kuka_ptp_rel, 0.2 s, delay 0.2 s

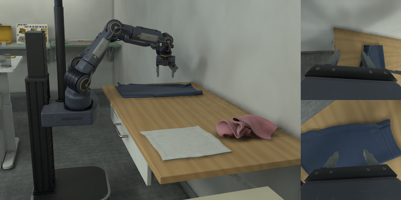R joints -41 51 -45 62 25 75 -67, 584 -41 971, 7 19 -98, 94 -35 0, 79. L joints 17 45 33 67 -23 39 9, 707 157 968, 55 -42 -72, -11 -89 43, 65. Torso joints 436. Base. Camera 80 -1833 1354, 22 93 -28, 98 -22 3

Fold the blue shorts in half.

R: PTP_REL {A1 7.03, A2 1.91, A3 1.57, A4 -6.41, A5 2.73, A6 0.97, A7 0.21}
R: GRIP(67.4)
L: PTP_REL {A1 -4.04, A2 2.66, A3 -0.63, A4 -4.43, A5 -2.22, A6 4.24, A7 -3.35}
